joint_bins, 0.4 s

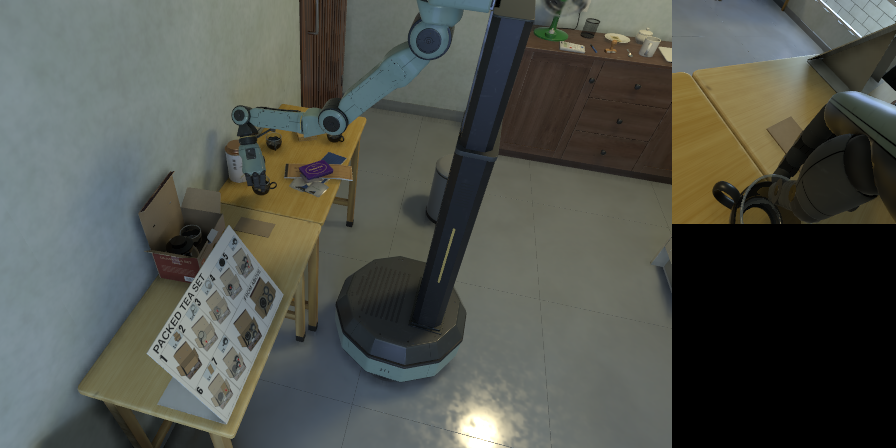R joints -2 35 51 32 -106 -112, 588 113 802, -7 -4 -100, -49 87 0, 0, tips 19 50 148, 22 66 150, 8 52 78, -13 50 69. Torso joints 687. Base. Camera -54 1312 1881, 20 -70 -68, -95 -31 4

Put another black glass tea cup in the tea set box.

115 116 195 149 130 230 0 128 128 128 128 128 128 128 129 127 128 129 127 128 128 128 128
